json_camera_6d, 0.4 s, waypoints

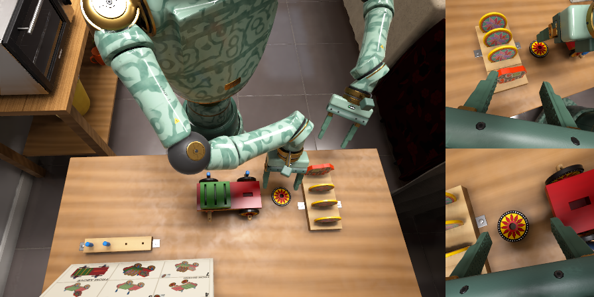R 177 111 826, -4 78 63, -100 -6 1, 84. L 327 -27 805, -32 87 38, -90 -40 17, 60. Base. Camera 885, 1 -42 -91
{"right": {"position": [0.177, 0.111, 0.826], "rotation": [-0.043, 0.628, -0.777, -0.998, -0.062, 0.006], "gripper": 0.084}, "left": {"position": [0.327, -0.027, 0.805], "rotation": [-0.297, 0.291, -0.909, -0.901, -0.400, 0.166], "gripper": 0.060}, "base": [0.000, 0.000, 0.000]}

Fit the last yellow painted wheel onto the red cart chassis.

{"right": {"position": [0.192, 0.116, 0.854], "rotation": [-0.044, 0.488, -0.872, -0.997, -0.070, 0.011], "gripper": 0.084}, "left": {"position": [0.327, -0.027, 0.805], "rotation": [-0.297, 0.289, -0.910, -0.901, -0.400, 0.167], "gripper": 0.060}, "base": [0.000, 0.000, 0.000]}
